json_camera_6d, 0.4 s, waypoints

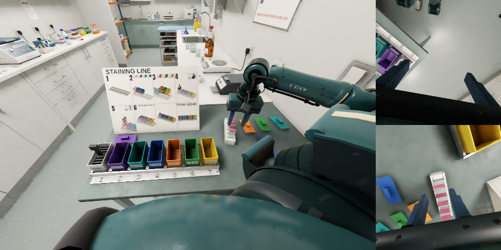R 198 -9 513, -1 71 70, -99 -13 11, 42. L -371 100 165, 0 71 70, -82 40 -40, 110. Base. Head -34 45. Camera 469, 0 -71 -70
{"right": {"position": [0.198, -0.009, 0.513], "rotation": [-0.170, 0.692, -0.702, -0.985, -0.127, 0.115], "gripper": 0.042}, "left": {"position": [-0.371, 0.100, 0.165], "rotation": [0.567, 0.579, -0.586, -0.824, 0.398, -0.403], "gripper": 0.110}, "base": [0.000, 0.000, 0.000], "head": [-0.601, 0.778]}

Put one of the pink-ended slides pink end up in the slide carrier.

{"right": {"position": [0.194, 0.017, 0.536], "rotation": [-0.182, 0.672, -0.718, -0.983, -0.124, 0.133], "gripper": 0.038}, "left": {"position": [-0.371, 0.100, 0.165], "rotation": [0.567, 0.579, -0.586, -0.824, 0.398, -0.403], "gripper": 0.110}, "base": [0.000, 0.000, 0.000], "head": [-0.600, 0.778]}
